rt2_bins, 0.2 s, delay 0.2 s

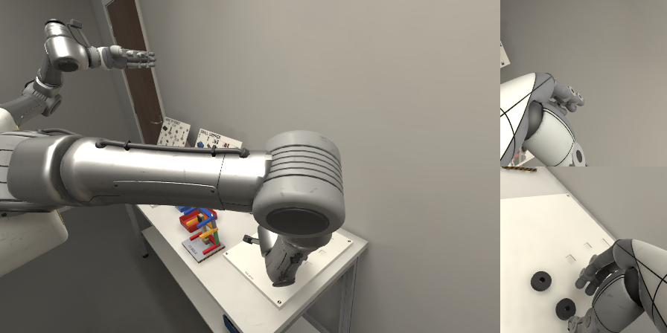R 521 -426 66, 0 0 -100, 100 2 0, 38, tips 14 24 134, 26 78 135, 7 78 135, -11 43 71. L 582 131 694, 66 -75 -11, -74 -67 12, 104, tips 9 10 133, 25 -112 135, 7 -113 135, -11 -113 131. Base. Camera 8 -705 684, 72 55 -42, 57 -81 -9

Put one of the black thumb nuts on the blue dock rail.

0 128 129 128 128 128 128 163 128 128 128 128 128 128 128 128 128 128 128 128 128 128 128 128 128 128 0 128 128 128 128 128 128 128 128 128 128 128 128 128 128 128
